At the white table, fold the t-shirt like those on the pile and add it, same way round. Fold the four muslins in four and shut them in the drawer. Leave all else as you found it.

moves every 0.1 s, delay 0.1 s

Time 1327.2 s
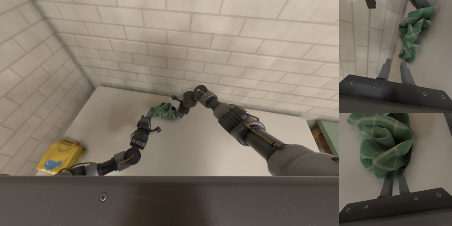C557 R517694371471595511537501593011e570612313 L474672359514534593495594467027e412639262 E500557

hold
hold
R500504499500500499497
hold
hold
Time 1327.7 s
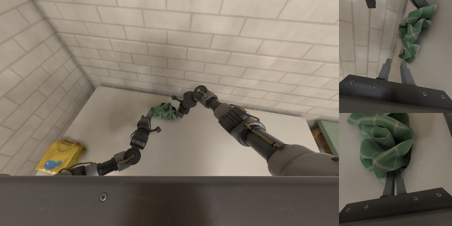C557 R517694371471595511537500593007e570613312 L474672359514534593495594467027e412639262 E500557

R500505499499500500500
R500504499499500500497
hold
R501504499500500500505
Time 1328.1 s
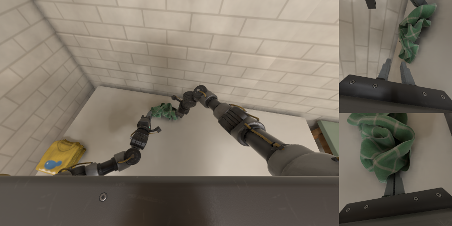C557 R517694371471595511537501593002e570612313 L474672359514534593495594467027e412639262 E500557

hold
hold
hold
R500505499499500500495
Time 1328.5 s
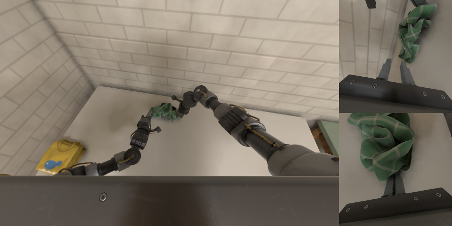C557 R517694370471595511537500593004e570613312 L474672359514534593495594467027e412639262 E500557

hold
R501504499
hold
hold
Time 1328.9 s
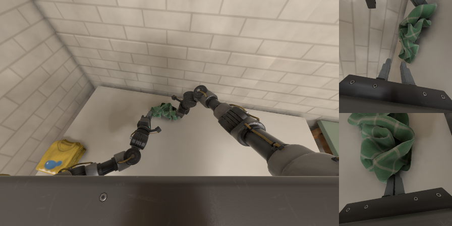C557 R517694370471595510537501593002e570612313 L474672359514534593495594467027e412639262 E500557

hold
hold
R501505499500500499500
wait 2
R501496500502501500500
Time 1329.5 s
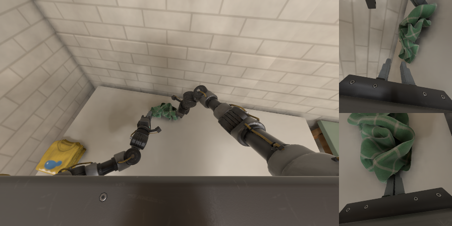C557 R517694371471595511537501593002e570612313 L474671359514534593495594467027e412639262 E500557

R501491499505501500500
R501482499509502501500
R501475497511503501500
R501469497513503501500
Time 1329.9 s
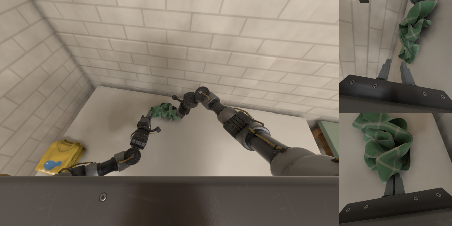C557 R517687369471593522539491591002e579618307 L474672359514534593495594467027e412639261 E500557

R500466498513503500500
R500466498513503500500
R499466499513503501500
R499466498514503501500
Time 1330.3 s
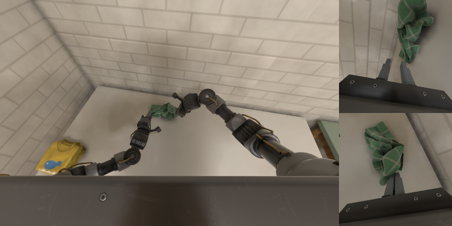C557 R517673369472587540543474586002e587621301 L474672359514534593495594467027e412639261 E500557

R499466498514503501500
R499465498514503501500
R499465498513503501500
R499466498512502500500
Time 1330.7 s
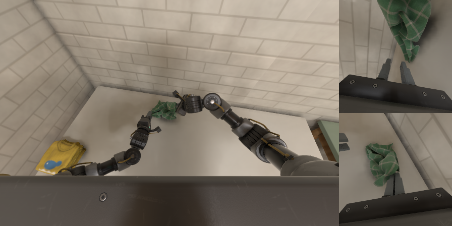C557 R517660368473578556547460579002e592623298 L474672359514534593495594467027e412639261 E500557

R499466498510502500500
R499465498509502501500
R499465497509502501500
R499465497509502500500
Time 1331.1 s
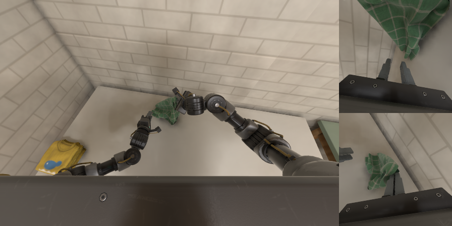C557 R517644367474568569550449570002e595622297 L474672359514534593495594467027e412639261 E500557

R499465497508502500500e497497505
R498465498508502500500e495498505
R498465498508502500500e493501504
R498465497508502501500e490503501
